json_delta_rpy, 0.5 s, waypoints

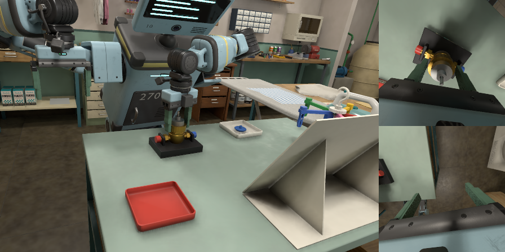R 357 -428 190, 0 0 -100, 0 -100 0, 110. L 436 -109 81, 0 1 -100, -15 99 1, 67. Base. Camera 1120 -550 411, -76 54 -37, 55 83 10

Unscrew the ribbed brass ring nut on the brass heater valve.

{"right": {"position": {"x": 0.0, "y": 0.1, "z": -0.1}}, "left": {"position": {"x": 0.1, "y": -0.4, "z": -0.7}, "rotation": {"roll": -0.4, "pitch": 0.0, "yaw": -65.7}}, "base": {"forward": 0.2, "left": -0.5, "turn_left": 0.0}}
